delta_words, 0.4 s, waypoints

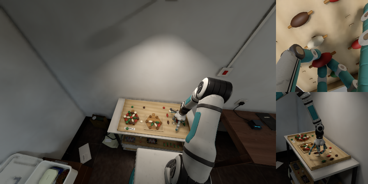R 402 883 456, 0 100 0, 100 0 -4, 17, tips 0 -17 145, 100 -33 140, 10 13 146, -9 13 146, -90 -29 145. Base. Camera 954, 0 71 70, 100 0 0

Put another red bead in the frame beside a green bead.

R left 96 up 6 away 18 ccw 14 close 14t500509495i496502502m495493496r504492496l501500500 B500500500
